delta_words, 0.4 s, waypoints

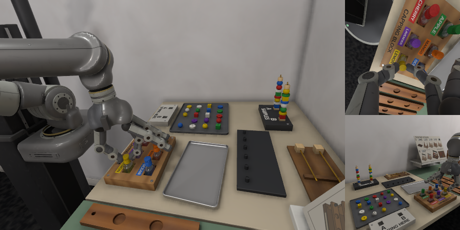R -173 317 432, 7 100 0, 99 -7 14, 12, tips 0 -19 175, 30 125 156, 0 17 178, -30 126 156. Base. Camera 391, -5 43 90, 99 11 0

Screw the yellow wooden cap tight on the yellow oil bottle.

R down 2 away 1 cw 42 close 12t500522489i500503497m500463480r500500500 B500500500
